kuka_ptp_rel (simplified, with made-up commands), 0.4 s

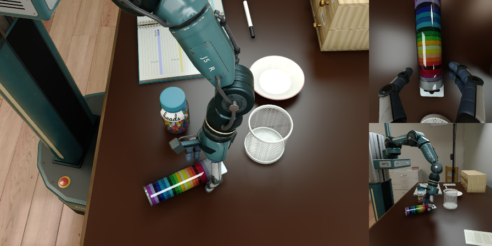R joints 38 -20 81 67 -29 43 -120, 494 -269 30, -21 -28 -94, -60 79 -10, 66, tips 0 -41 123, 10 40 123, -10 40 123. Torso joints 792. Camera 569 -546 724, -17 48 -86, 97 23 -6

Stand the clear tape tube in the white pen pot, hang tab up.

PTP_REL {A1 -0.15, A2 0.33, A3 0.80, A4 -0.85, A5 -0.04, A6 0.01, A7 -0.16}
GRIP(57.7)
SET_thumb({thumb_x 0.0, thumb_y 8.3, thumb_z 0.0})
SET_index({index_x 0.0, index_y -8.3, index_z 0.0})
SET_middle({middle_x 0.0, middle_y -8.3, middle_z 0.0})
